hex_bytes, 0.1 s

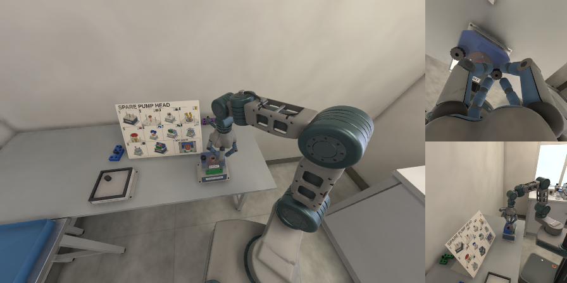R 42 532 392, 0 100 0, 100 0 -9, 28, tips 0 -22 156, 24 0 157, 0 25 157, -24 0 157. Base. Head 12 49. Camera 1537, 0 75 66, 100 0 0

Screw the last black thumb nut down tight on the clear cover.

80080080080D800557CF280080080080E800801800800800800800800800800800800800
